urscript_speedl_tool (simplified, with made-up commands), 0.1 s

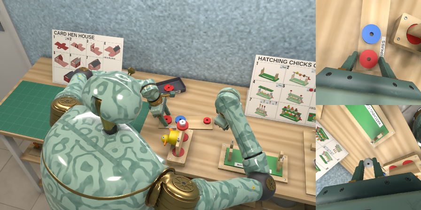R 232 928 775, 17 94 30, -67 34 -67, 25. L -16 1110 974, 36 93 -6, -18 0 -98, 62. Base. Camera 1913, -4 72 69, 100 5 0

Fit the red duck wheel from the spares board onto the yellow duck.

right: speedl(in_tool([0.000, 0.000, 0.000, 0.00, 0.00, 0.00]), a=5)
right: rq_move(255)
left: speedl(in_tool([-0.001, -0.005, 0.001, 0.00, 0.00, 0.00]), a=5)
left: rq_move(203)
set_base([0.000, 0.000, 0.00])
